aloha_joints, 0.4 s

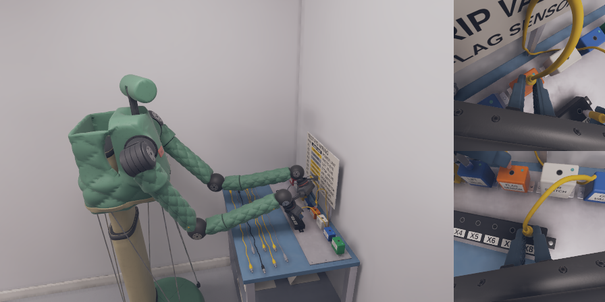R joints 20 -9 7 96 6 -84 -29, 872 -183 85, 53 22 -82, 39 -92 0, 13. L joints 38 -11 -15 66 16 -73 -27, 990 -109 101, 41 -40 -82, -70 -71 0, 14. Torso joints 907. Base. Camera 362 -1459 1135, 9 90 -42, 99 -13 -7
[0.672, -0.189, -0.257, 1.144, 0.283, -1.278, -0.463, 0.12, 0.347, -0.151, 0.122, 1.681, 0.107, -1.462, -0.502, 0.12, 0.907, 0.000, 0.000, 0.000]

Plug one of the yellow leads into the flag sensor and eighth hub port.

[0.667, -0.188, -0.262, 1.130, 0.278, -1.266, -0.465, 0.00, 0.338, -0.150, 0.121, 1.667, 0.109, -1.438, -0.505, 0.00, 0.907, 0.000, 0.000, 0.000]
